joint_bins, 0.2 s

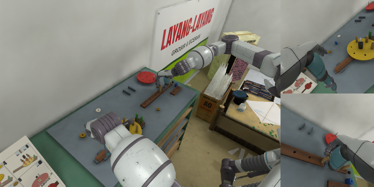R joints 107 57 -95 116 39 -79 92, 729 -266 893, 4 -2 -100, 91 -42 5, 23, tips 21 37 153, 34 80 155, 9 80 154. L joints 98 64 -66 89 84 -60 -4, 812 420 1002, -1 0 -100, -90 44 0, 119, tips 21 14 152, 34 -129 154, 9 -130 155. Torso joints 442. Base. Camera 499 808 1677, 27 -73 -63, -92 -39 7

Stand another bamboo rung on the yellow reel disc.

128 128 128 128 128 128 128 41 128 131 128 128 125 128 128 126 128 128 128 128 128 128 128 128 255 128 128 128 128 128 128 128 128 128 128 128 128 128
